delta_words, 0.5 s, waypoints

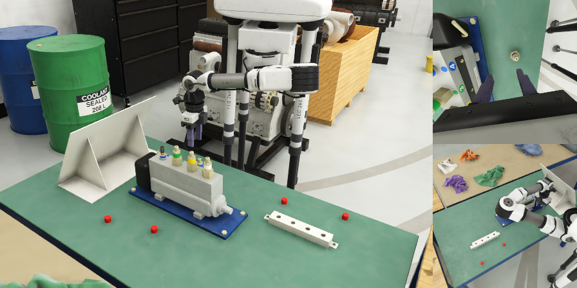R -72 638 1181, 0 100 0, 43 0 90, 50. Base. Camera 809, 1 48 87, 100 -1 0

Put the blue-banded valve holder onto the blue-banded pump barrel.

R right 14 down 64 away 36 ccw 35 B500500500
